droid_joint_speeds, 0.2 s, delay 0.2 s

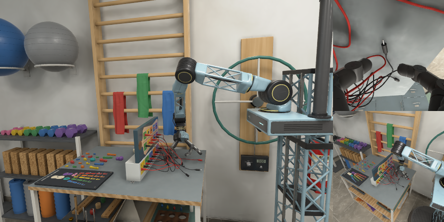R joints -4 71 -45 105 -105 -68 -80, 583 -200 861, -6 41 -91, -99 8 10, 46, tips 0 -43 170, 30 125 157, 0 26 160, -30 125 157. Torso joints 665. Camera 542 1211 1394, 10 -98 -15, -99 -10 -4

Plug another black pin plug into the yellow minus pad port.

[0.00, 0.00, 0.00, 0.00, 0.00, 0.00, 0.00, 0.84, 0.000, 0.020, 0.002, 0.000, 0.000, 0.000, 0.000, -0.010, 0.001, 0.000, 0.000, 0.000, 0.000]
